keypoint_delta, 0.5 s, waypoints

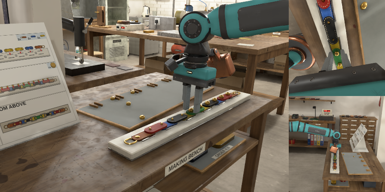R 142 289 771, 0 100 0, -73 0 68, 25. Camera 333, 1 32 95, 100 -2 0

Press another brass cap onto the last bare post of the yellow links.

R473482514
